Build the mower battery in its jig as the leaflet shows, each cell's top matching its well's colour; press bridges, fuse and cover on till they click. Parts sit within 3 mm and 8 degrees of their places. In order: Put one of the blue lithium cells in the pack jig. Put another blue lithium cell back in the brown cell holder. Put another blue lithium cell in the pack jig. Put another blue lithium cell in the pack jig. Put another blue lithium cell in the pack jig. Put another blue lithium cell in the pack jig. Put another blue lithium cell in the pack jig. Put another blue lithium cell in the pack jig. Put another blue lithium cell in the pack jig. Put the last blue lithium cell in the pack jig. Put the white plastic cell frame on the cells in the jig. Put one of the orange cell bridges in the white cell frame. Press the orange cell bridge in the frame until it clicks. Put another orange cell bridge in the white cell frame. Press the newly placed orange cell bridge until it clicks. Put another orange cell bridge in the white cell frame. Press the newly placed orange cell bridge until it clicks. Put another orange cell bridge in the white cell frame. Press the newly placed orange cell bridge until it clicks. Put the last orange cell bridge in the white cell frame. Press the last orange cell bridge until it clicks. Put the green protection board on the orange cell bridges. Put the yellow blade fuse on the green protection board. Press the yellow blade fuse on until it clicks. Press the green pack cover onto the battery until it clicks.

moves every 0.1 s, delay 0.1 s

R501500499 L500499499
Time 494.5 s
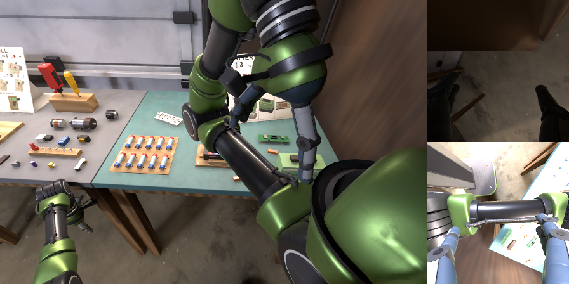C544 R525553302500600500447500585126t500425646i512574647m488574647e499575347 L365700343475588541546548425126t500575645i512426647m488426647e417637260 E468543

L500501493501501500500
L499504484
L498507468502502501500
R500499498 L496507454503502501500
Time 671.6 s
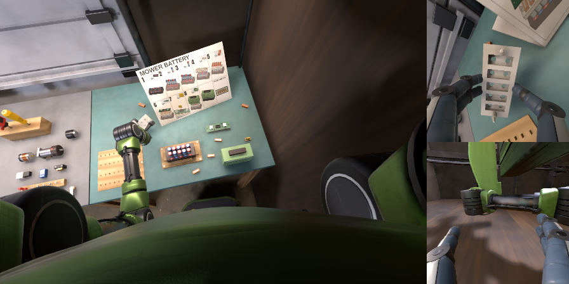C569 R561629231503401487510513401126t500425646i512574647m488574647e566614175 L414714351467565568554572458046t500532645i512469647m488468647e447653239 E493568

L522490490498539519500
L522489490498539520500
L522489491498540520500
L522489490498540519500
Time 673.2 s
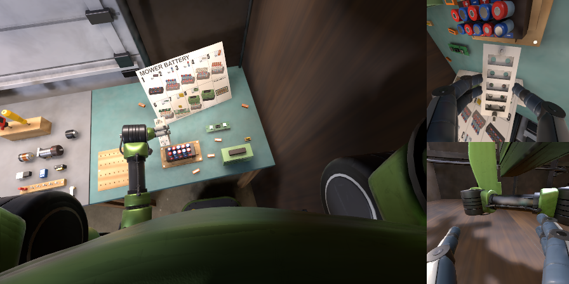C569 R561629231503401487510513401126t500425646i512574647m488574647e566614175 L445701339540579546410543504046t500532645i512469647m488468647e449652227 E493568

L507497498499514507500
hold
hold
hold
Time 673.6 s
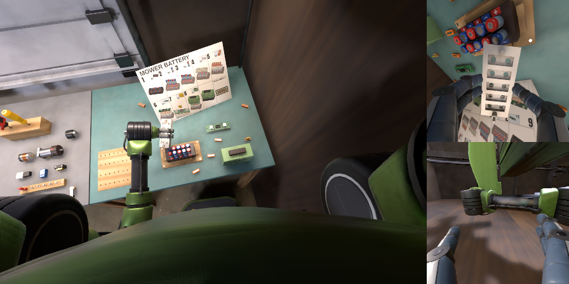C569 R561629231503401487510513401126t500425646i512574647m488574647e566614175 L448699338540585535409532524046t500531645i512469647m488468647e448652228 E493568

hold
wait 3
L507499498499513507500
L514498495498526513500
L519497493497536518500
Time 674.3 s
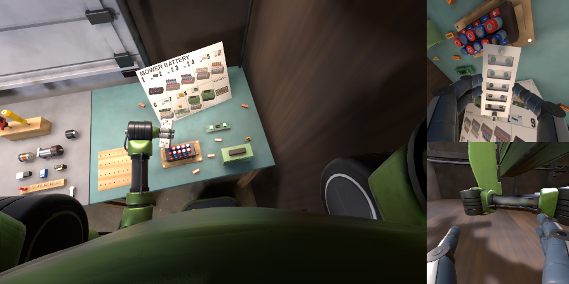C569 R561629231503401487510513401126t500425646i512574647m488574647e566614175 L450699337539587532409529531046t500531645i512469647m488468647e448652228 E493568

L520498492497539520500
L519500492497540520500
L518502492497540520500
L516503492496539519500
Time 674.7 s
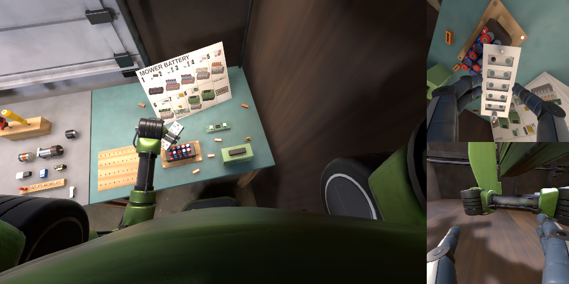C569 R561629231503401487510513401126t500425646i512574647m488574647e566614175 L456699334527595513428512568046t500531645i512468647m488468647e447652229 E493568

L514504493496539519500
L512505494497536518500
L509506496498532516500
L506510497498522511500
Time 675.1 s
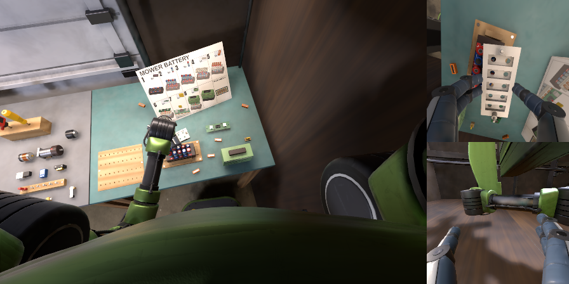C569 R561629231503401487510513401126t500425646i512574647m488574647e566614175 L460701331508600500463503593046t500531645i512468647m488468647e446652231 E493568

L503514499499513506500
L501513499t500479494i500518495m500519495
hold
hold
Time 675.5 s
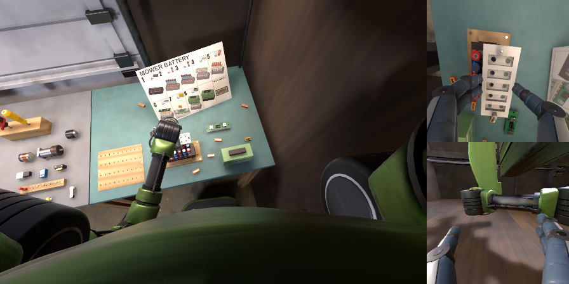C569 R561629231503401487510513401126t500425646i512574647m488574647e566614175 L461705331500600499478501598046t500532645i512469647m488468646e446652231 E493568

hold
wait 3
L503501492499500500500
L505502484
L506502478498500500500
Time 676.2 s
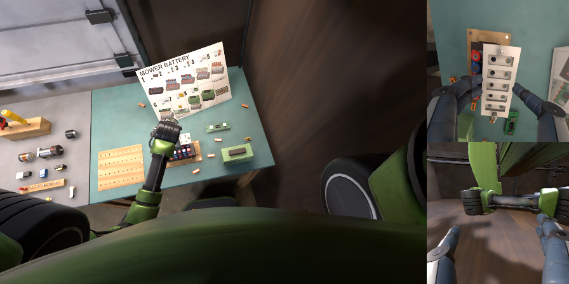C569 R561629231503401487510513401126t500425646i512574647m488574647e566614175 L461705330500600498478502597046t500532645i512469647m488468646e446652230 E493568

L505502479
L504502485
L502504492
L501504498
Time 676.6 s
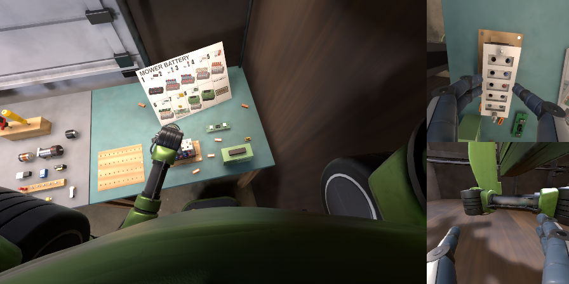C569 R561629231503401487510513401126t500425646i512574647m488574647e566614176 L463706324500600497478503597046t500532645i512469647m488468646e444652225 E493568

L501505500
L500505500
L500505500
L500506500
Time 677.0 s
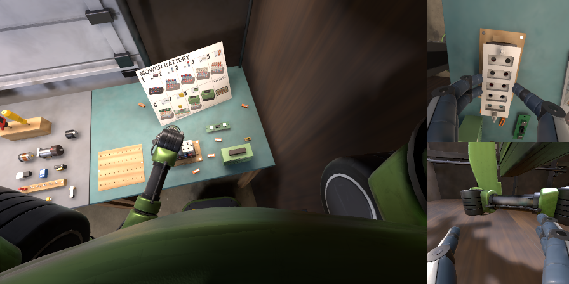C569 R561629231503401487510513401126t500425646i512574647m488574647e566614175 L464708323500600497478503597046t500532645i512469647m488468646e444652225 E493568

L500506500
hold
L500502500
hold
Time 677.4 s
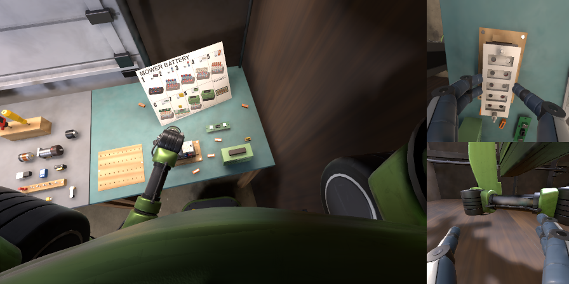C569 R561629231503401487510513401126t500425646i512574647m488574647e566614176 L464709323500600497478503597046t500532645i512469647m488468646e444652225 E493568

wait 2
L500501500t500489498i500509498m500510498
Lt500499500i500501500m500501500
Lt500502500i500499500m500499500
Lt500503500i500497500m500497500
Lt500503500i500496500m500496500
L500500500t500505500i500494500m500494500
